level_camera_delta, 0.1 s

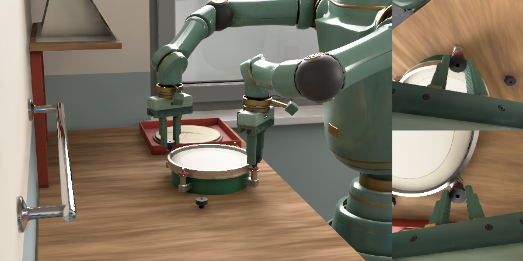R -66 497 1634, 0 100 0, -86 0 -50, 25. L 145 497 1498, -1 100 1, -50 0 -86, 27. Base. Camera 583, 0 28 96, 100 0 0

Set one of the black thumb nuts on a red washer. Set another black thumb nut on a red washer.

R500502500500559500495 L501502500499559501494 B500500500
